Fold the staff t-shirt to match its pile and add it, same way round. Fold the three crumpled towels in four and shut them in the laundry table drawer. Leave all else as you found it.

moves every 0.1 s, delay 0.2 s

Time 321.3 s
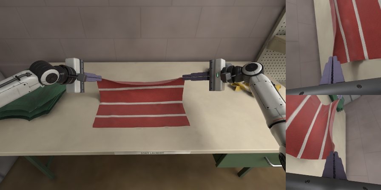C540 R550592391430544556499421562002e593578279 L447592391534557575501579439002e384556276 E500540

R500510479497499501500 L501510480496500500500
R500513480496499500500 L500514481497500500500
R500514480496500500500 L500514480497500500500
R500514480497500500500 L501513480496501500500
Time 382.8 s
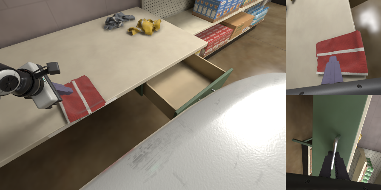C552 R588645358458530586482405524010e614549303 L427605337504583555556544430000e400570232 E462552

R509498487
R509498487
R509498486
R510498486
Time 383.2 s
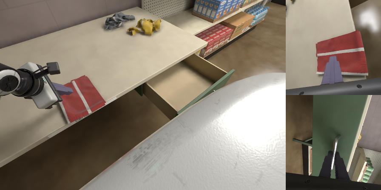C552 R590645356458530586482405524010e614549303 L427605337504583555556544430000e400570232 E462552

R510498486
R509498486
R509498487
R509498486
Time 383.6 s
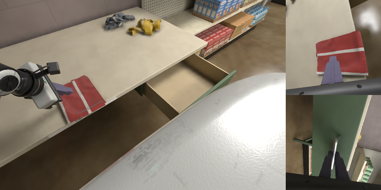C552 R591645354458530586482405524010e614550302 L427605337504583555556544430000e400570232 E462552

R510498486
R509498486
R509498486
R509498486
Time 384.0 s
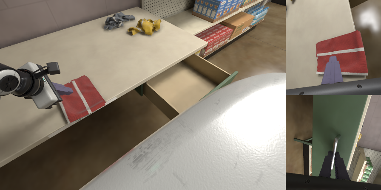C552 R593645352458530586482405524010e615550302 L427605337504583555556544430000e400570232 E462552

R510498486
R510498486
R509498486
R509498486
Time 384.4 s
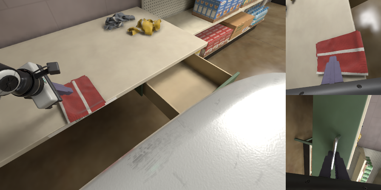C552 R594645350458530586482405524010e615550301 L427605337504583555556544430000e400570232 E462552

R509498486
R509498486
R509498486
R510498486
